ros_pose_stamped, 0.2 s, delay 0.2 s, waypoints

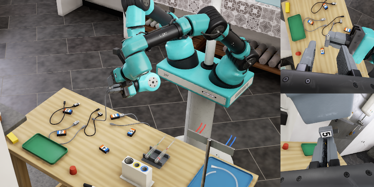R 712 -66 296, 89 -44 8, -38 -66 64, 5. L 722 -21 367, -3 -69 -73, -92 30 -24, 45. Camera 1722 921 1362, -61 -50 -61, -63 77 0
right_pose: {position: {x: 0.7120, y: -0.0657, z: 0.2958}, orientation: {x: 0.673, y: 0.083, z: 0.616, w: 0.402}}
right_gripper: {position: 0.0054}
left_pose: {position: {x: 0.7223, y: -0.0214, z: 0.3670}, orientation: {x: 0.511, y: -0.776, z: 0.298, w: 0.219}}
left_gripper: {position: 0.0448}

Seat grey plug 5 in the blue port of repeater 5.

right_pose: {position: {x: 0.7117, y: -0.0652, z: 0.2960}, orientation: {x: 0.673, y: 0.081, z: 0.615, w: 0.402}}
right_gripper: {position: 0.0003}
left_pose: {position: {x: 0.7229, y: -0.0210, z: 0.3640}, orientation: {x: 0.512, y: -0.776, z: 0.298, w: 0.219}}
